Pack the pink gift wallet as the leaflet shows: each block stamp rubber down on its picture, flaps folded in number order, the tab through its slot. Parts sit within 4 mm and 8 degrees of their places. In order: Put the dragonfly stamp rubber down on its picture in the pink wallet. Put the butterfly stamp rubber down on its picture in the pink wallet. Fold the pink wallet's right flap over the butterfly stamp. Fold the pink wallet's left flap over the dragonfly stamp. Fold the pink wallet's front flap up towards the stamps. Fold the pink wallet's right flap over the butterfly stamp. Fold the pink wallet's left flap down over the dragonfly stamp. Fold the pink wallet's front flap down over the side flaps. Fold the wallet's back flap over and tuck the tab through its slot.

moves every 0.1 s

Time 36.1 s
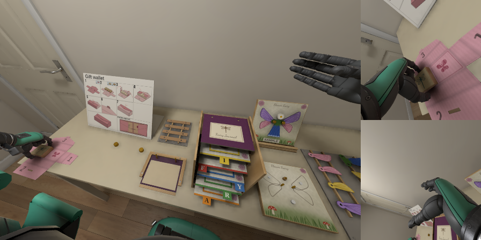C544 R571526317405483527525512596096t515488623i521606624m504606625r487607622l472604602e592593223 L323623334468595497478489403046t515496624i514412626m506456567r490460558l478460553e371536251 E517539

Li501487499m500500506r500501504l500501503
Li501491499m500500505r500500503l500500502
Li501496500m500501505r500500502l500500502
Li501498500r500500502
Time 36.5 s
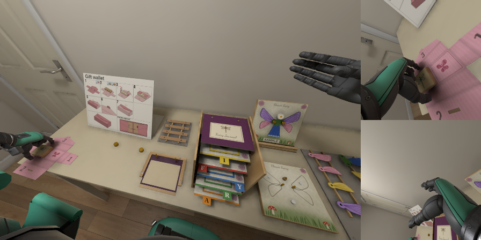C544 R571526317405483527525512596096t515488623i521606624m504606625r487607622l472604602e592593223 L323623334468595497478490403054t515498624i515402625m506456573r490460562l478461556e371536251 E517539

Li501501500r500500502
Li501502500r500500502l501500502
Li501503500r500500502
Li501504501r500500502
L500500500500500500500i501504501l500500501
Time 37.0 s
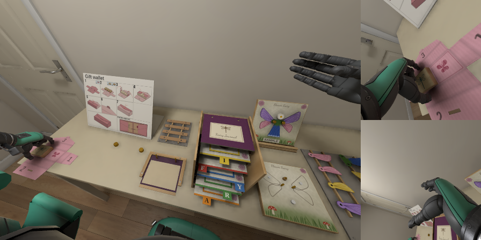C544 R571526317405483527525512596096t515488623i521606624m504606625r487607622l472604602e592593223 L323623334468595497478490403053t515498624i515404625m506457574r490460565l479461559e371536251 E517539

L500498499i501505501l500500501
L499496499499500500500i501505501
L507489499499501500500i500503500
L518480501500504501500i499501500
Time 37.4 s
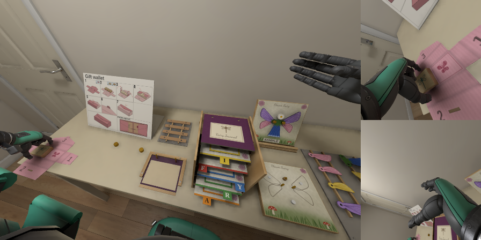C544 R571525317405483527525512596096t515488623i521606624m504606625r487607622l472604602e592593223 L325620334468595497477489403050t515498624i516409626m506457574r490460566l479461559e372535250 E517539

L534479501501507502500
L548486502502510502500i500499500
L557492501503512502500i500499500
L558494501503514502500
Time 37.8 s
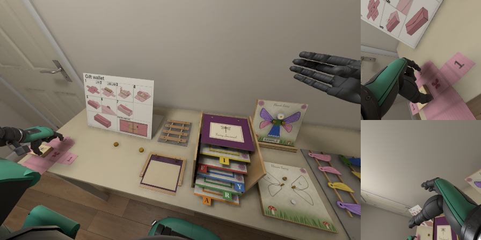C544 R571525317405483527525512596096t515488623i521606624m504606625r487607622l472604602e592593223 L341615335465594503466490407051t515498624i515408625m506457574r490460566l479461559e371528242 E517539

L558494501503515502500
L558495501503515502500
L558495500503515502500
L557494500502516502500
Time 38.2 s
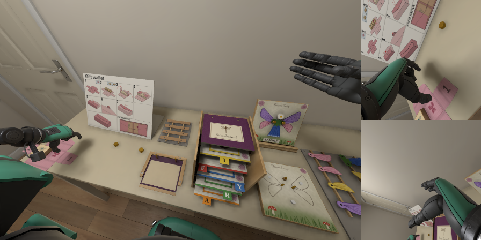C544 R571526317405483527525512596096t515488623i521606624m504606625r487607622l472604602e592593223 L364613335463592515448492415051t515498624i515408625m506457574r490460566l479461559e372523238 E517539

L557494501502517502500
L557495502502517501500e500499500
L558495502503518501500e499502501
L558495503503518502500e499503506
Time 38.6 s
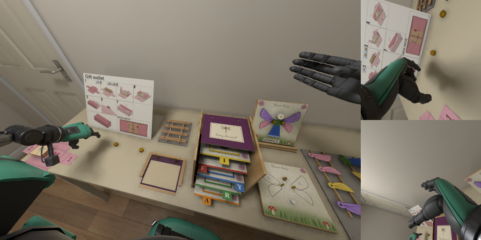C544 R571526317405483527525512596096t515488623i521606624m504606625r487607622l472604602e592593223 L390610336465590528427493432051t515498624i515408625m506457574r490460566l479461559e373521238 E517539

L557496503502519502500e498503510
L557497503502519502500
L556495505502519501500
L556497505502519501500t500501500
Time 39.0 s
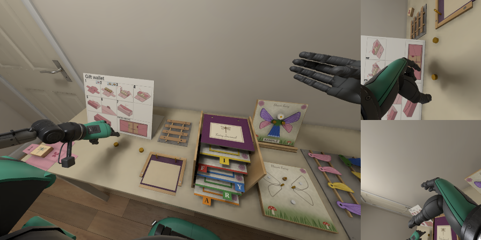C544 R571526317405483527525512596096t515488623i521606624m504606625r487607622l472604602e592593223 L413609338472588539412492454051t515498624i515408625m506457574r490460566l479461559e372523243 E517539

L556497506502520501500
L556497507502520501500
L555497508502520500500
L554498509502520500500
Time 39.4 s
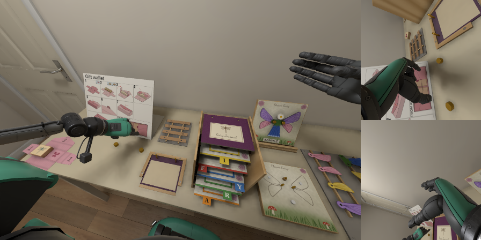C544 R571526317405483527525512596096t515488623i521606624m504606625r487607622l472604602e592593223 L433608340481586547403491476052t515499624i515408625m506457574r490460566l479461559e372527255 E517539

L553499510502520499500
L553499511502520499500
L553499512503520499500
L553499513503520499500i500499500
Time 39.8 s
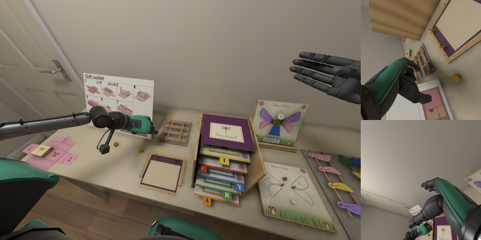C544 R571526317405483527525512596096t515488623i521606624m504606625r487607622l472604602e592593223 L458607345498584553401492507052t515499624i515408625m506457574r490460566l479461559e376535270 E517539

L553500515503520498500
L553501516502520498500
L552502517503519498500e528518542
L552502517503519498500e532516541
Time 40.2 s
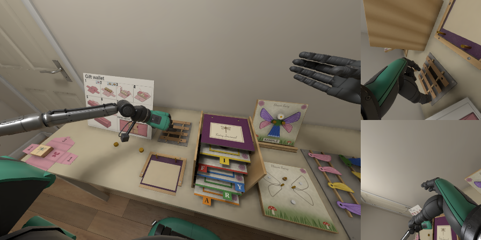C544 R571526317405483527526512596096t515488623i521606624m504606625r487607622l472604602e592593223 L480608352514583555406494534052t515499624i515407625m506457574r490460566l479461559e385543287 E517539

L552502519503519498500e535515539
L552503519503518498500
L551504521504518497500
L551505521504517497500
